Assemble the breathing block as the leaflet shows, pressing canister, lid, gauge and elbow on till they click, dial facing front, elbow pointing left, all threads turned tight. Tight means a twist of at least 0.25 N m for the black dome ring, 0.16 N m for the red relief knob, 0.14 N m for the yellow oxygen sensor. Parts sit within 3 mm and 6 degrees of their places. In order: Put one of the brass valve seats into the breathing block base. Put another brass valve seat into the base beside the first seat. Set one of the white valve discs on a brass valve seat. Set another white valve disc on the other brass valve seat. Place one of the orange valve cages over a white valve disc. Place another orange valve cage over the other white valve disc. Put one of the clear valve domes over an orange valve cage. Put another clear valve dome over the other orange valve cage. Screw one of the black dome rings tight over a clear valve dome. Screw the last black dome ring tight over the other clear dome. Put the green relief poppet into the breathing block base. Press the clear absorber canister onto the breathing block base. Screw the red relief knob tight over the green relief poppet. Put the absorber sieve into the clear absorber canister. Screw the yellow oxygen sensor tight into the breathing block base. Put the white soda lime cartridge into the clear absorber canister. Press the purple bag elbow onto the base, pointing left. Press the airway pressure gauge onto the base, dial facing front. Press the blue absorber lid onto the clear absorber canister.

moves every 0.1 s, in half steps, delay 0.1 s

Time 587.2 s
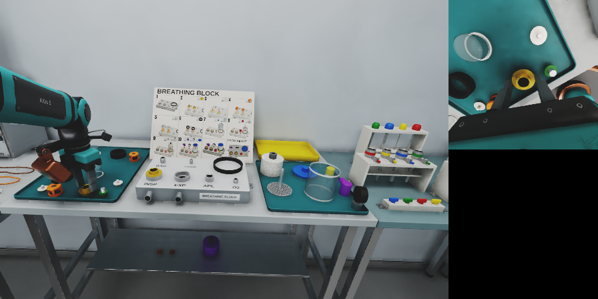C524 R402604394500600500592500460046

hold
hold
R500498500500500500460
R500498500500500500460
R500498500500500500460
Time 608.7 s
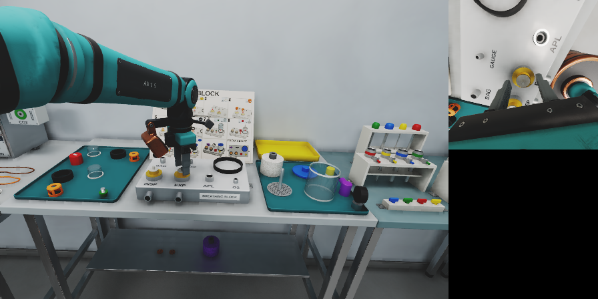C524 R473589402500600500553500415051

R465434526
R435428552
R405444578
R386464597
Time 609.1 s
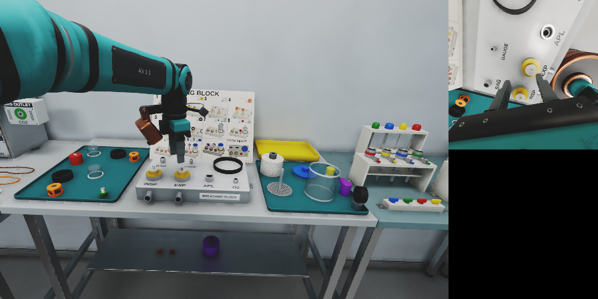C524 R467580407500600500553500415051

R377482605
R370492608
R369496610
R366498610
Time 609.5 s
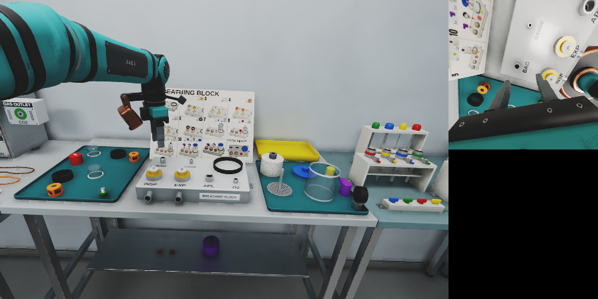C524 R448576424500600499553499415051

R369508610
R371526606
R386554594
R409584576
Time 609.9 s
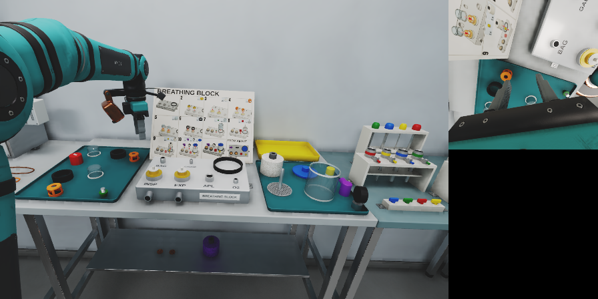C524 R427579442500600499553499415051

R438598551
R464594527
R484568511
R493536503
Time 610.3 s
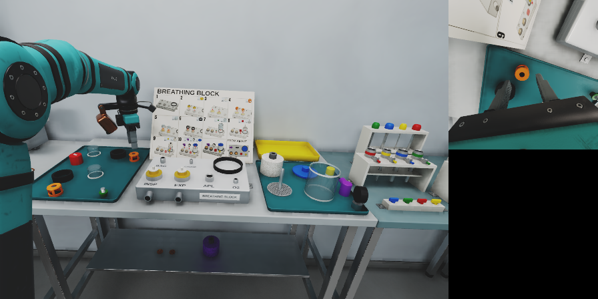C524 R417594450500600499553499415051

R498514499
hold
hold
hold
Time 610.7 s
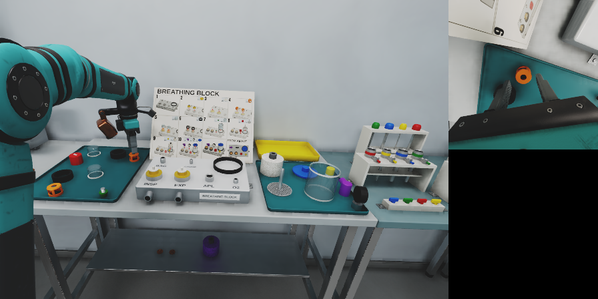C524 R417597451500600500553500415051

R501518498
R501538498
R499554497
R499556497
R499538497
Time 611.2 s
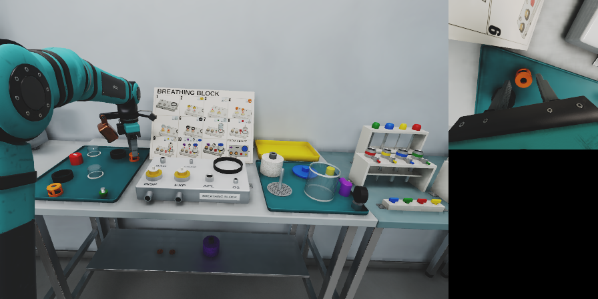C524 R417602451500600500553500415051

R499520497
hold
hold
hold
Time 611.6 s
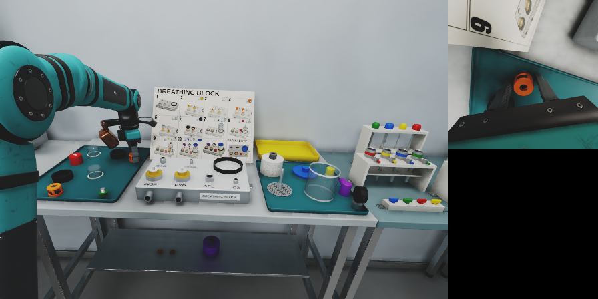C524 R417607450500600500553500415051

R499496497500500500482
hold
hold
hold
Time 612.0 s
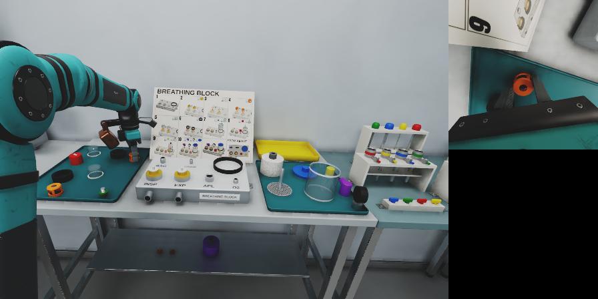C524 R417607450500600500553500415036

R501492498
R501466498500500500497
R503434495
R514398478
R527378456
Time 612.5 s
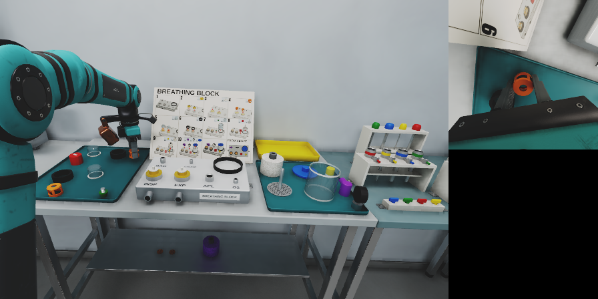C524 R417601450500600500553500415036

R548384426
R565404402
R580436382
R589462371
